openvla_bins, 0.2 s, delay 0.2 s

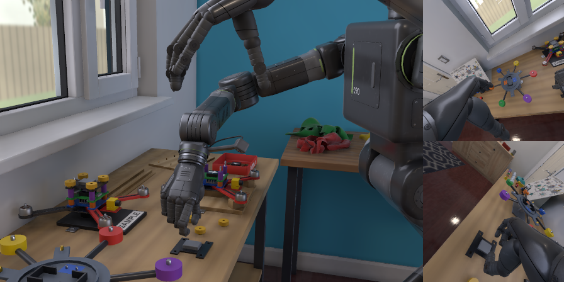R -45 187 916, -1 97 24, -27 23 -93, 22, tips 16 21 106, 17 72 107, 6 44 74, -10 40 66, -21 39 60. L 12 -81 592, -1 97 23, 100 0 8, 96, tips 15 12 123, 21 -106 124, 4 -106 125, -13 -107 122, -28 -104 102. Camera 1194, 2 -97 -23

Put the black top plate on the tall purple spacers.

128 129 128 128 128 128 58 128 128 128 128 128 128 128 128 128 128 128 128 128 128 128 128 128 128 128 128 128 255 128 128 128 128 128 128 128 128 128 128 128 128 128 128 128
